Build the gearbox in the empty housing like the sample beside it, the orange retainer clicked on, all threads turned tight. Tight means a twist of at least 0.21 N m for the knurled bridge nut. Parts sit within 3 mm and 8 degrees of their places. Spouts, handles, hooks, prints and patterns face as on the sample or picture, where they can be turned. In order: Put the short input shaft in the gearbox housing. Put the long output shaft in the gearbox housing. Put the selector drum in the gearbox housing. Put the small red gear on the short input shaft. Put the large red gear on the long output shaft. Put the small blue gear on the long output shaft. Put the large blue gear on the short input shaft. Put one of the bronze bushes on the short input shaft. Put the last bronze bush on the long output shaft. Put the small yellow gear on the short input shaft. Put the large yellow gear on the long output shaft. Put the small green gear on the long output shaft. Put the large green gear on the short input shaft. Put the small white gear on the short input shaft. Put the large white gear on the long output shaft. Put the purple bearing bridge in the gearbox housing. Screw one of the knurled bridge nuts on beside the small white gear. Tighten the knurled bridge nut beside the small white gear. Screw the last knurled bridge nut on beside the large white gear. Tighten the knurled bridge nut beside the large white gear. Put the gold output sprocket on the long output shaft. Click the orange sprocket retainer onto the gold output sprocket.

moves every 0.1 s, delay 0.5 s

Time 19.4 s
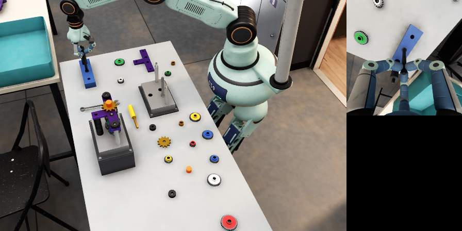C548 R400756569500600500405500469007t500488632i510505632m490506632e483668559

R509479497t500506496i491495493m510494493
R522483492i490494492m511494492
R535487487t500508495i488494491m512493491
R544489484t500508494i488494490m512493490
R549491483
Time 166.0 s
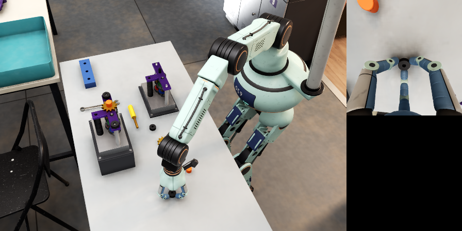C548 R499786411500600500506500400025t500479647i518510647m482510647e543681474

Rt500509496
Ri488494494m512493494
hold
hold
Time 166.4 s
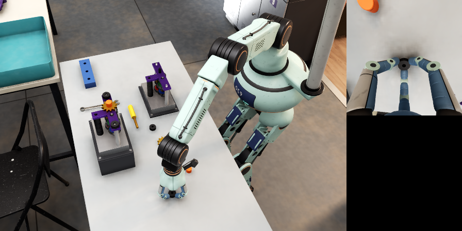C548 R499786411500600500506500400023t500480646i517509646m484509646e543681474

R500496500
R500491501
R500483505500498500500
R499476512500495500500
R498471525500490500500
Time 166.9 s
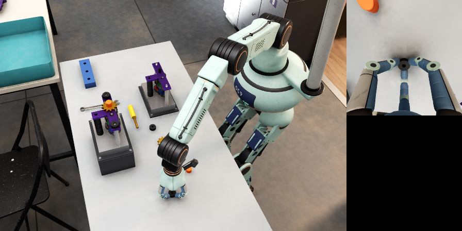C548 R499786411500600500506500400022t500480646i517509646m484509646e543681474

R497470539500486500500
R497472548501484500500
R497475550501482500500
R497478550501481499500
